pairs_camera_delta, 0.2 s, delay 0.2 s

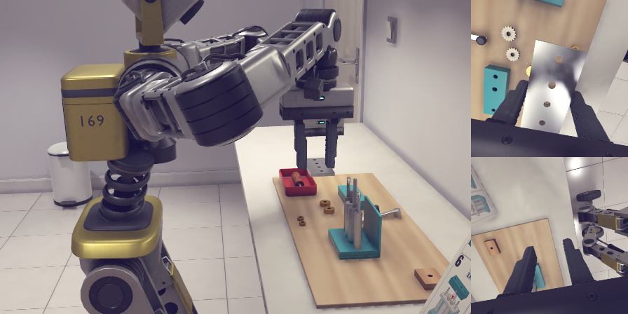R 129 5 967, 2 96 29, -100 4 -4, 36. L 198 15 1423, 3 96 30, -100 4 -4, 56. Base. Camera 581, -3 -96 -29

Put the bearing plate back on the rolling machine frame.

R: position x=+0 y=+0 z=+0 | L: position x=+48 y=-19 z=-96 grip=-10
